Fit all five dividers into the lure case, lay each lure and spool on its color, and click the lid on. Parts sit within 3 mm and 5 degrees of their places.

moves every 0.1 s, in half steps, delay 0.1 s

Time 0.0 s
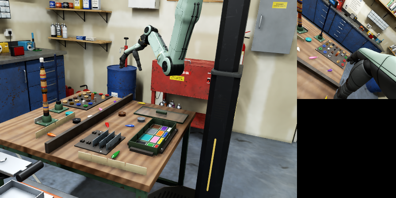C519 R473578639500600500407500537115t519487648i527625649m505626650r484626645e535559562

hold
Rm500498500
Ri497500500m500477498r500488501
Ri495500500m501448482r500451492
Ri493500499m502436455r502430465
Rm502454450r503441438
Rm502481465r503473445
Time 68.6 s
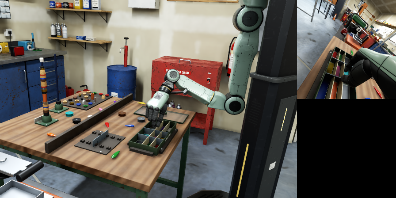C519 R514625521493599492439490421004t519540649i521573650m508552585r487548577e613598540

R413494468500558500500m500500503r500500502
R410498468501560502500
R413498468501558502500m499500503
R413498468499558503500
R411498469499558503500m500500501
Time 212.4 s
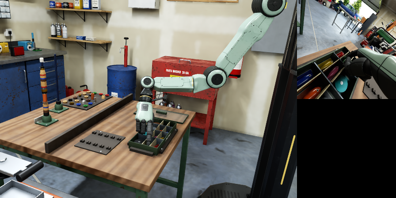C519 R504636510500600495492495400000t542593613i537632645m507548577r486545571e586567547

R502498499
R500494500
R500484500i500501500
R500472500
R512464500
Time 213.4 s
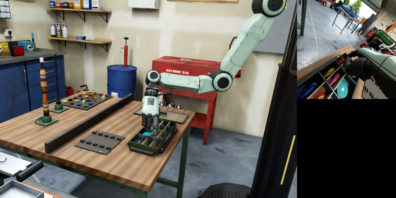C519 R512631509499600495492495400000t542593613i537632645m507548577r486545571e595571547

R500530500
R500518500
R500510500
R500506500
Ri500501499
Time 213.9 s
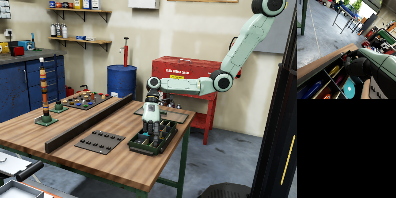C519 R512636509500600495492495400000t542593613i537632645m507548577r486545571e595571547

R501502497
R500502493500498500500i500500499
R499502491i500499500
Ri500498501
hold
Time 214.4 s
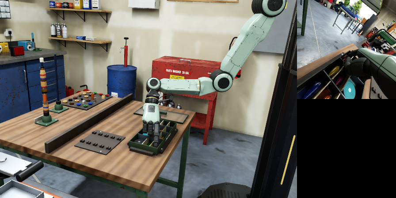C519 R512637508500600494493494400000t542593613i537633644m507548577r486545571e594571546

R498498501i500498501
R500494500
R500484500
R500466500
R505458516i500501500
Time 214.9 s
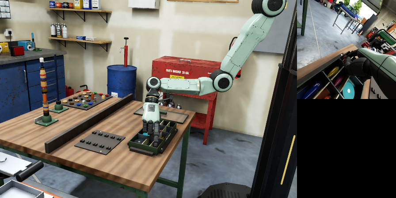C519 R512635508500600494493494400000t542593613i537631645m507548577r486545571e595571546

R514462543
R523474565
R527490580500502500500
R524502574
R520504556
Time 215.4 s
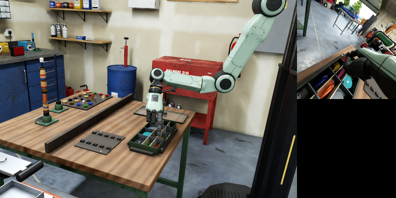C519 R516627521499600494492494400000t542593613i537632645m507548577r486545571e600573550

R511502533
R504502514
hold
R500500500502502499500
hold
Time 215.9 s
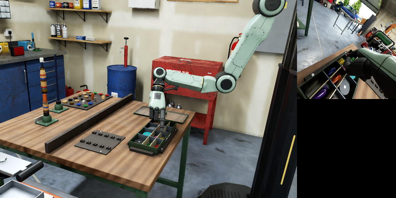C519 R519627529499600494492494400000t542593613i537632645m507548577r486545571e602574553

hold
R500518500
R500534500
R500536500
R500530500
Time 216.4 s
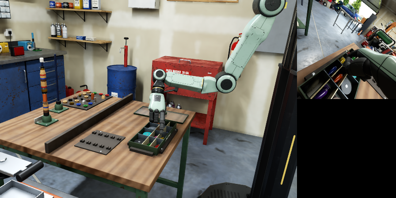C519 R519631529500600495491495401000t542593613i537632645m507548577r486545571e602574553

R500522500
R500514500
R500508500
R500506500
R500504496502498499500i500499500
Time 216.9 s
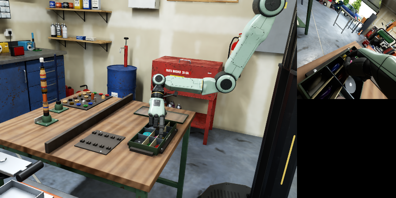C519 R519637529499600495491495401000t542593613i537632645m507548577r486545571e602574553

R499502491
R499502491502498499500
R499502491500498500500
R500502496
R503502501
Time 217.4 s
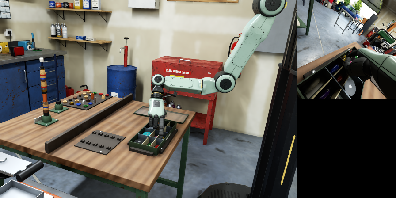C519 R519637527500600494493494400000t542593613i537632645m507548577r486545571e601574552

R502502503503498501500
R502502503
Ri500498501
R501500502
R501498502
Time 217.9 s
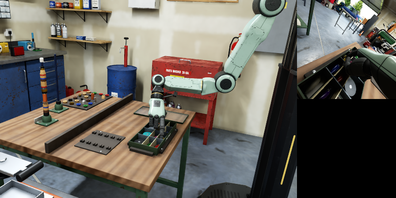C519 R519637527500600495494495400000t542593613i537633645m507548577r486545571e601574552

R501492502i500497501
R500474500
R498458501500502500500i500499500
R492456507500518500500i500501500
R489468513500532500500
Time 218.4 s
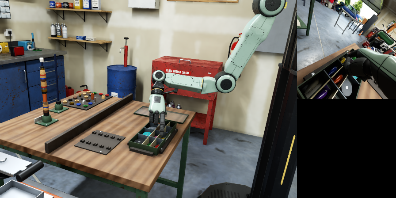C519 R519630528499600495492495400000t542593613i537630646m507548577r486545571e602574552

R488496514500534500500
R489524513500530500500
R495538508500518500500
R498540501
R498530501
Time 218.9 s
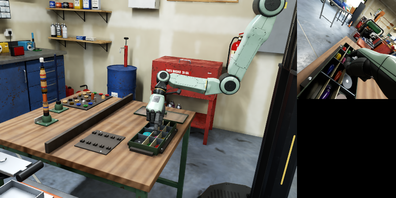C519 R517633531499600495468495406000t542593613i537631646m507548577r486545571e607576553

R500518500
R500508500
hold
R504504500500506500500
R508504498502510499500i500500499
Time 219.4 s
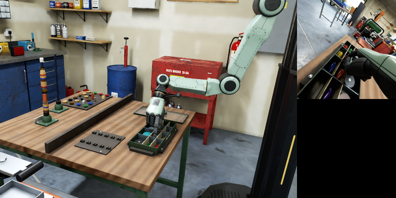C519 R517637531498600495467495406000t542593613i537632645m507548577r486545571e607576553

R511502498502512499500
R511502498502510499500
R506502499500506500500i500499501
Ri500498501
R500498500
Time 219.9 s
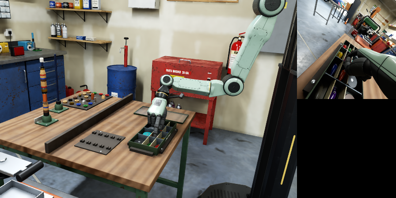C519 R519637530498600495459494409000t542593613i537633645m507548577r486545571e612577552

R500490500
R500476500
R498462504i500501500
R481458519502498499500
R462464534502494499500
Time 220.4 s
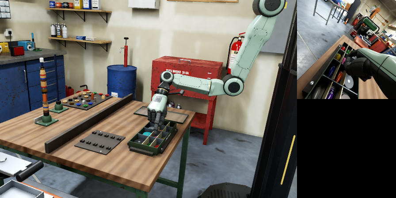C519 R518631531498600495460495409000t542593613i537632645m507548577r486545571e612577552

R455492538500494500500
R462520534500496500500
R479534520
R494532506500498500500
R500524500
